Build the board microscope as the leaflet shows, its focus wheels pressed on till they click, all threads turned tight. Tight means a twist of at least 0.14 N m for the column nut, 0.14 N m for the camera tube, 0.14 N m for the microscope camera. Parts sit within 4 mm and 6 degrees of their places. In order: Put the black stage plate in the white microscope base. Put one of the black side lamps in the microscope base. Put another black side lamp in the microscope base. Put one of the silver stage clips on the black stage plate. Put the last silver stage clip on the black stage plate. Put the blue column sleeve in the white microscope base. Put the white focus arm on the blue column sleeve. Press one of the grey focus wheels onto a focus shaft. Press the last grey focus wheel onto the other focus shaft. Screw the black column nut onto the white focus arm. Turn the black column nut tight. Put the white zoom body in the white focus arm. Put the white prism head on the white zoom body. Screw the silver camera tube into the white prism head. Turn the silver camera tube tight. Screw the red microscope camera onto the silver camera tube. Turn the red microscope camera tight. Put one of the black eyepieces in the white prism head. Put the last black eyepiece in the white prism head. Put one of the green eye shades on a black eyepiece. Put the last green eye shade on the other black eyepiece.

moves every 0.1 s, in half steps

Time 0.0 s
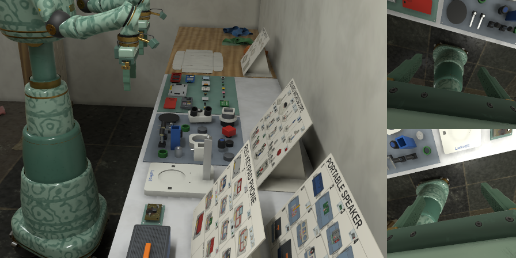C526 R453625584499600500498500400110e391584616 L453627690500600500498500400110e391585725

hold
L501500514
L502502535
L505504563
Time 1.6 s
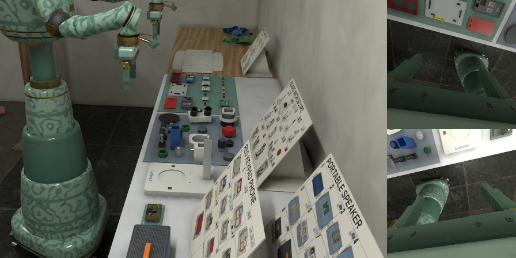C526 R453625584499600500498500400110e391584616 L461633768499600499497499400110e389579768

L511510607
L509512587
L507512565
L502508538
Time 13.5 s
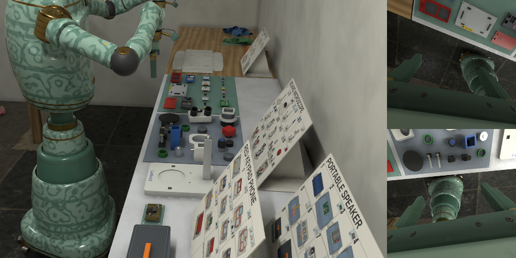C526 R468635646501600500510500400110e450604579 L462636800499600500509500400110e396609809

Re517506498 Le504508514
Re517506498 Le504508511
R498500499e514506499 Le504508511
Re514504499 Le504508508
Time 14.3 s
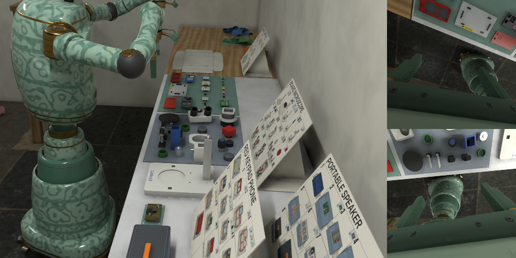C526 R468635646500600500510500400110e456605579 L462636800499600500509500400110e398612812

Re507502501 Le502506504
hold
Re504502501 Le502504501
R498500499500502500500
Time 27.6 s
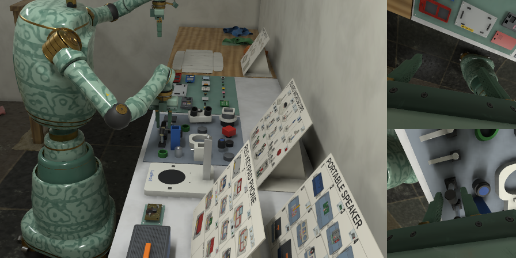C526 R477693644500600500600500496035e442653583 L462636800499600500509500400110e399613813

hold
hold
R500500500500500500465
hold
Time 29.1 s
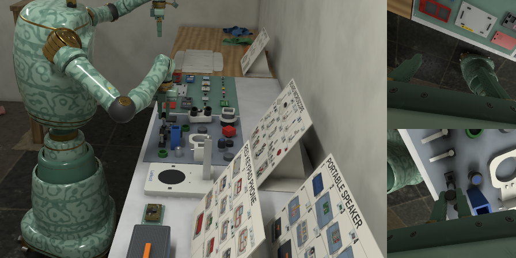C526 R478680643500600500599500484018e447643579 L462636800499600500509500400110e399613813

R505428443502574501500e502428447
R507448425502584501500e481442438
R510466412502590501500e466450434
R510482405500592500500e455460435
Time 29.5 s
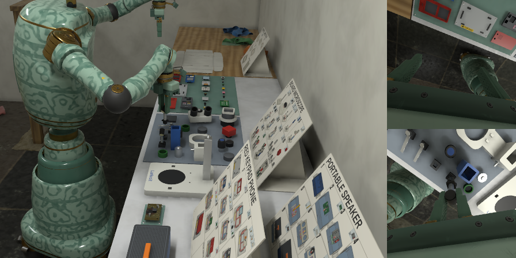C526 R480669628500600500572500431018e444630566 L462636800499600500509500400110e399613813

R510492405500592500500
R510502405500590500500
R511508404500590500500
R511514404500590500500
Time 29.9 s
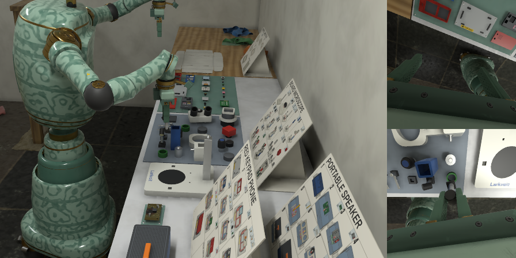C526 R482669607500600500511500401018e433623554 L462636800499600500509500400110e399613813

R510518405500590500500
R509520407500590500500
R509522407500590500500
R509524407500588500500
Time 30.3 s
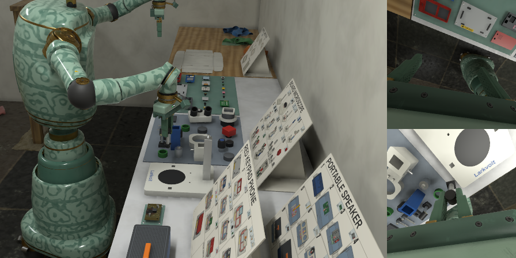C526 R484674586499600501446500416018e423619548 L462636800499600500509500400110e399613813

R510524408498588499500
R510528408498590499500
R510530408500590500500
R510532408500580500500
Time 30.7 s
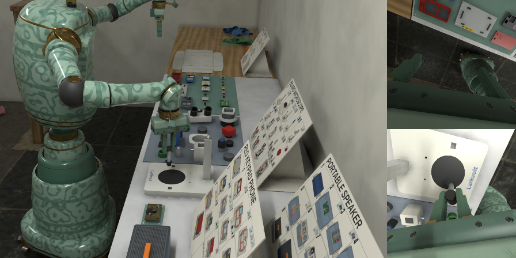C526 R487680566499600501405500469018e418617545 L462636800499600500509500400110e399613813

R509532409498566499500
R507532425498542499500
R505526447498518499500
R504514473498504499500
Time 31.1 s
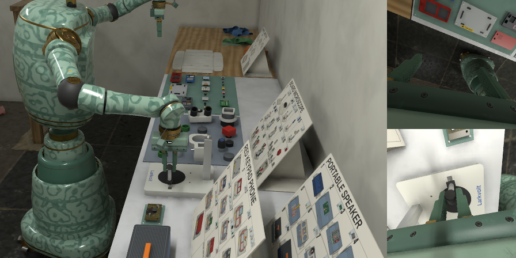C526 R488687550500600501400500503018e417618545 L462636800499600500509500400110e399613813

R501504493
R499500502500500500500
hold
hold
R500504500
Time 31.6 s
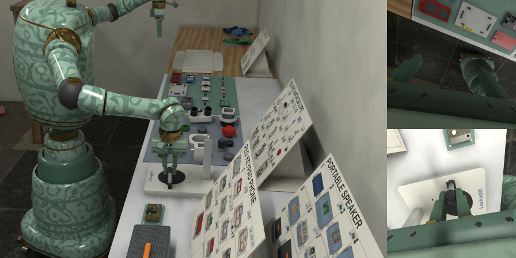C526 R489688549500600501400500504018e417619545 L462636800499600500509500400110e399613813

R499508502
R499508502
R500506500
R500506500
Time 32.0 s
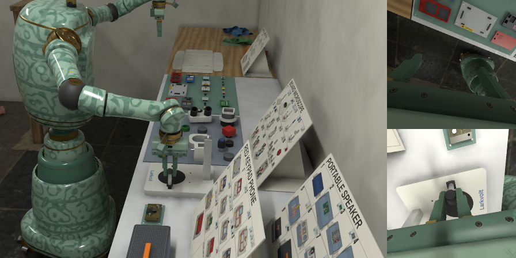C526 R489689549500600501400500504018e418619546 L462636800499600500509500400110e399613813

R500506500
hold
hold
hold
R497506500
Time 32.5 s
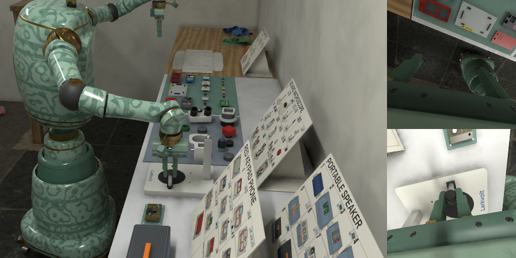C526 R489690549500600501400500504018e418620546 L462636800499600500509500400110e399613813

R497512500
R500510500
R500504500
hold
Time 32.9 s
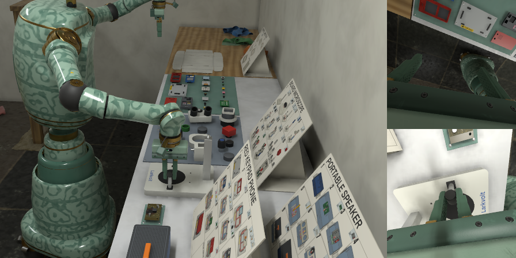C526 R489692549500600501400500504018e418620546 L462636800499600500509500400110e399613813

hold
R500502500500500500512
hold
hold
hold
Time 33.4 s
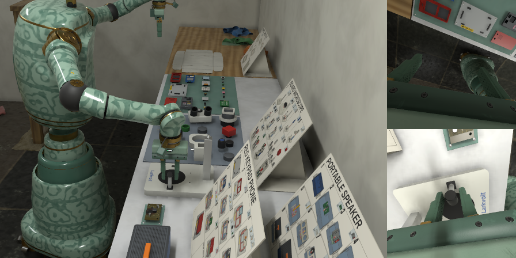C526 R489693549500600501400500504030e418620546 L462636800499600500509500400110e399613813

R499490502
R499476502
R498464499
R497456500
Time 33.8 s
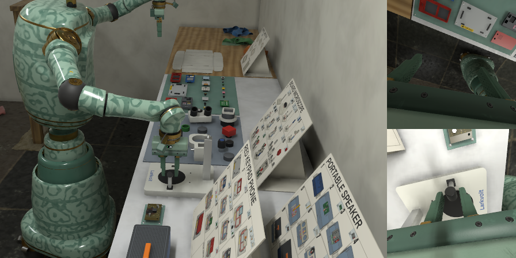C526 R489688549500600501400500504030e418619545 L462636800499600500509500400110e399613813

R496456517504500501500
R493468541507500501500
R488480568516500500500
R484488593527500499500
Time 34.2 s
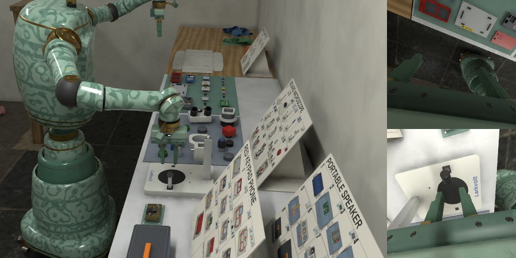C526 R487681558500600507400500504030e416616544 L462636800499600500509500400110e399613813

R481494609533500498500
R481500619537500499500
R480504620537500499497
R480504620537500499500
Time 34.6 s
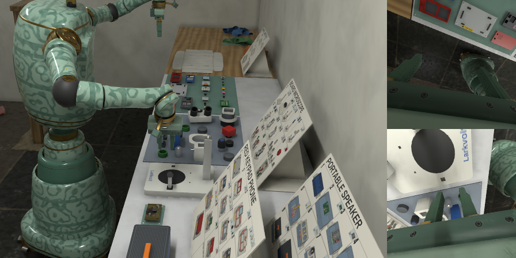C526 R483681582501595531400500504028e414616544 L462636800499600500509500400110e399613813

R478504619538500500500
R478506619540500499500
R481506616538500498500
R483506607533500498500
